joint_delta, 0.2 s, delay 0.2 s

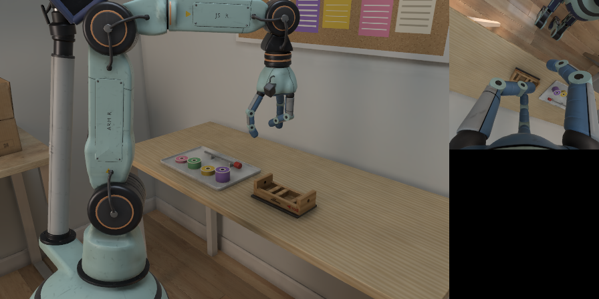R joints 36 -11 95 7 86 -126, 294 -181 326, 0 0 -100, 0 100 0, 60, tips 0 12 128, 44 26 149, -44 26 149. Torso joints 144. Base. Camera -387 -740 629, 63 68 -37, 73 -68 -2

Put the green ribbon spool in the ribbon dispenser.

R490501503505502534503t500516474i495497498m505497498
